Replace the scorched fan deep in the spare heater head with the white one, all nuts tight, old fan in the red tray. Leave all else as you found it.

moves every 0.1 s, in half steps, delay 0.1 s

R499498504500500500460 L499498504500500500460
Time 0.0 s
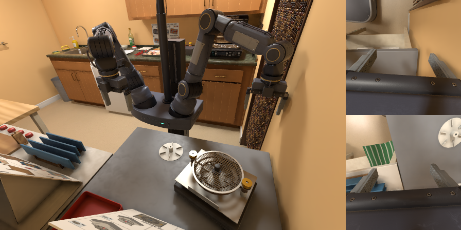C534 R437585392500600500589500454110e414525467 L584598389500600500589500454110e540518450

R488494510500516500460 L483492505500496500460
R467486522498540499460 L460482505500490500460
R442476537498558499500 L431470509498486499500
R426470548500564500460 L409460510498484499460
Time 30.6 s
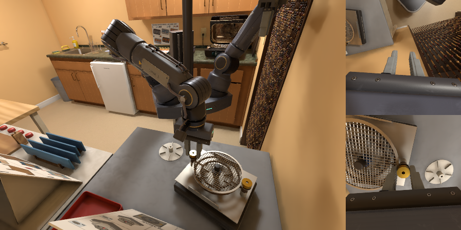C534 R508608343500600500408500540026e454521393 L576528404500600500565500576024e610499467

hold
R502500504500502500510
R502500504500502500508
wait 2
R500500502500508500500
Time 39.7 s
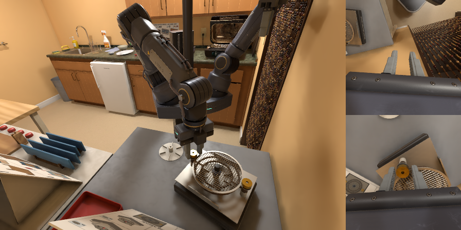C534 R508608343500600500596500529034e467512399 L576528404500600500565500576024e610499467

R500498502500616500500
R500498502500616500500
R498498502500614500500
R500498502500614500500
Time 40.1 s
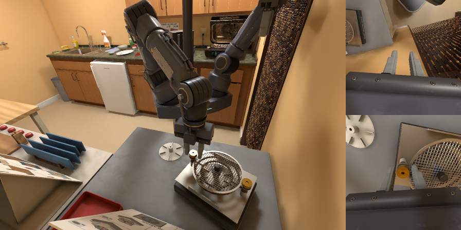C534 R508607343500600500585500448034e472510401 L576528404500600500565500576024e610499467

R500500502500614498500
R500500502500616498500
R498498502500616500500
R498498502500604500500
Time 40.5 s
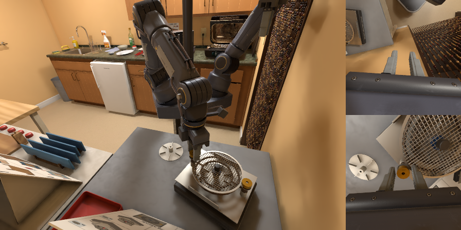C534 R508608343500600500519500402034e478508403 L576528404500600500565500576024e610499467

R498498502500588500500
R498500502500560500500
R500498502500528500500
hold
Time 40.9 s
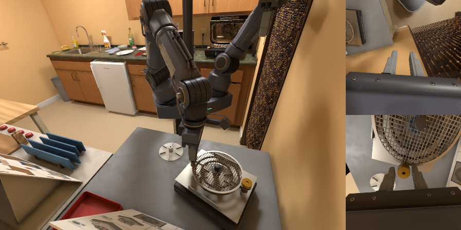C534 R508608343500600500465500406034e483507405 L576528404500600500565500576024e610499467

hold
R498500502500498500466
hold
hold
R500498502
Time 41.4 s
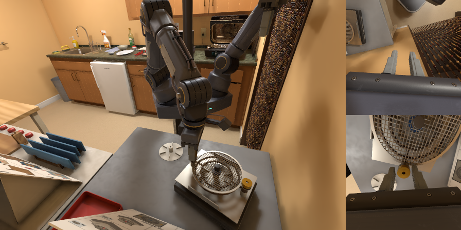C534 R508608343500600500464500407034e484507405 L576528404500600500565500576024e610499467

hold
hold
hold
R500498504500500500500
hold
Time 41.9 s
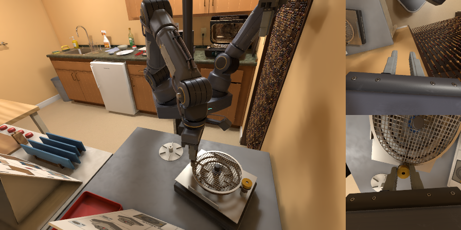C534 R508607343500600500464500407024e484507405 L576528404500600500565500576024e610499467

hold
R498498502500480500500
R498498502500446500500
R498498502500416500500
R498498502500398500500e464506486
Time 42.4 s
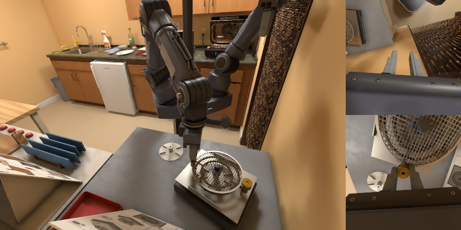C534 R508607343500600500481500402024e482507405 L576528404500600500565500576024e610499468

R498498502500386500500
R500498502500384500500
R500498502500384500500
R500496500500388500500
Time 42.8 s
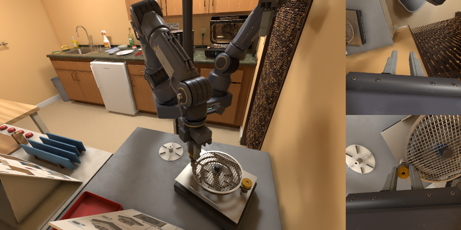C534 R508607343500600500556500417024e475508402 L576528404500600500565500576024e610499468

R500496500500388500500
R500496500500384500500
R500496500500386500500
R502496500500386500500
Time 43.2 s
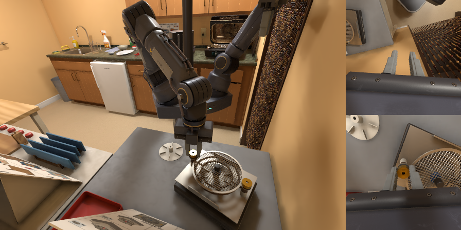C534 R508607343500600500599500485024e470510400 L576528404500600500565500576024e610499467

R502496500500384500500
R502496500500384500500
R502496500498386498500e470518487
R504494500500384498500
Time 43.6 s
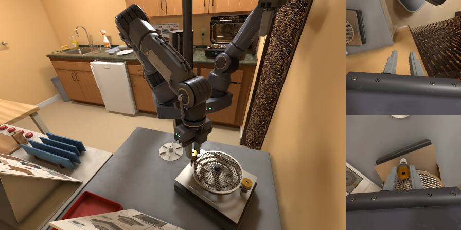C534 R508607343500600500578500563024e465513398 L576528404500600500565500576024e610499467

R504494500500386500500
R504494502500386498500
R504494502500386498500
R504494502500384498500
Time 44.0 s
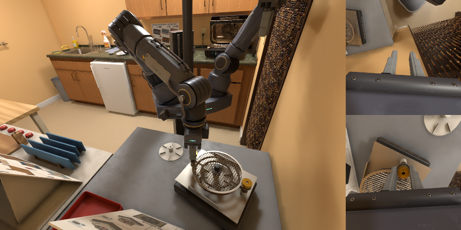C534 R507607343500600500506500600024e459516395 L576528404500600500565500576024e610499467

R504494502500386498500
R504494504500384498500
R504494504500386498500
R504494504500384500500e478524486
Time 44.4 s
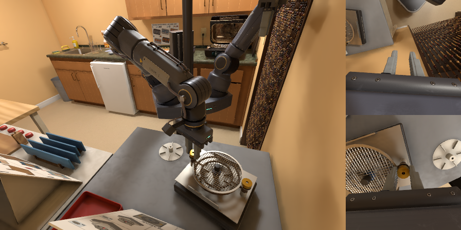C534 R507607343500600500430500571024e455520393 L576528404500600500565500576024e610499467

R502494504500388500500
R502492504500400498500
R502494504500428500500
R500500504500464500500
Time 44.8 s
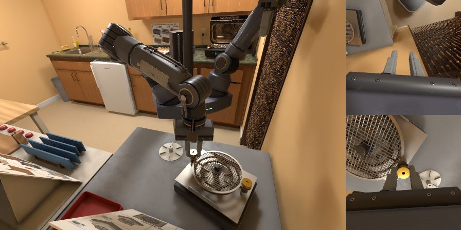C534 R508606343500600500400500500024e451524391 L576528404500600500565500576024e610499468

hold
hold
hold
R500478504502504500500
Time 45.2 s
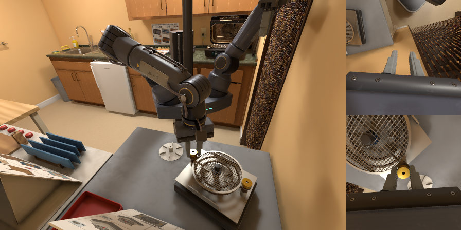C534 R508607343500600499401500484024e450525391 L576528404500600500565500576024e610499468

R498460504502514500500
R491458505500546500500
R478470505500580500500
R470484503500596500500
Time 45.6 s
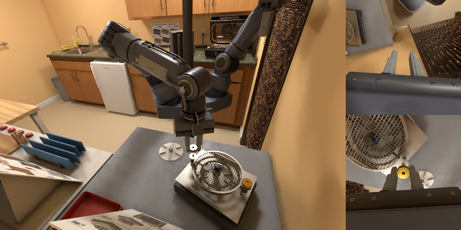C534 R507601343500600500400500499024e450522393 L576528404500600500565500576024e610499468

R466494504500600500500
R464502504500600500500
R464504504500600500500e494486517
R464508504500602500500
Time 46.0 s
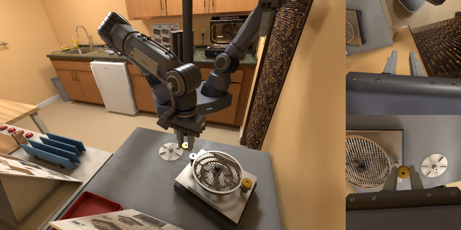C534 R501599343500600500423500564024e450516399 L576528404500600500565500576024e610499467

R464514506500602500500
R468518506500602500500
R474524505500600500500
R480528502500602500500
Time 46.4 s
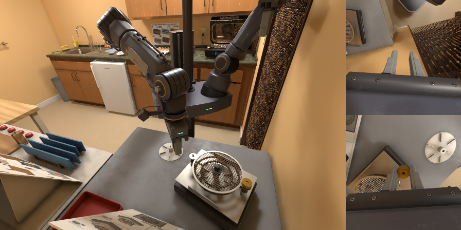C534 R493602344500600500486500599024e449513402 L576528404500600500565500576024e610499467

R482528502500600500500
R484532504500602500500
R486532504500598500500
R486532504500600500500
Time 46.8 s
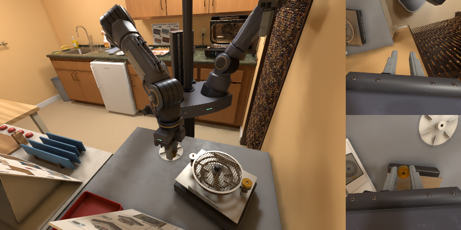C534 R490609344500600500557500582024e452512402 L576528404500600500565500576024e610499467

R486532504500602500500
R488532503500600500500e515504490
R490534503500602500500
R490534503500600500500
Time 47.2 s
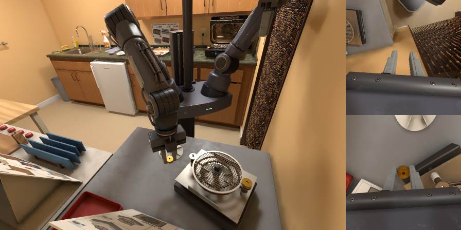C534 R487616345500600500597500523024e456512401 L576528404500600500565500576024e610499467

R492534503500598500500
R494538503500594500500
R496544502498582500500
R498556502498552500500
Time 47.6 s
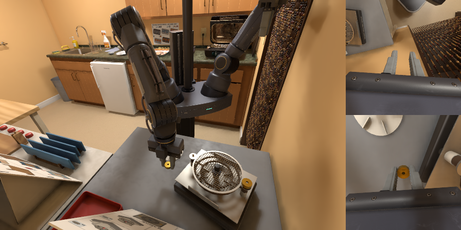C534 R485624345500600501589500455024e462513398 L576528404500600500565500576024e610499467

R498564502
R498554502500504500500
R498532502
R500510502
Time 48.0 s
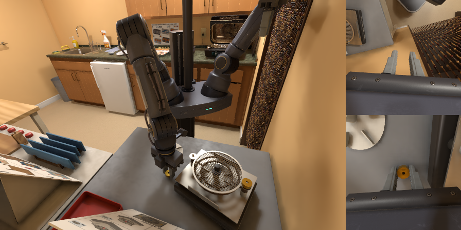C534 R485636345500600500576500435024e466518393 L576528404500600500565500576024e610499467

hold
hold
hold
R500500502500500498514
hold
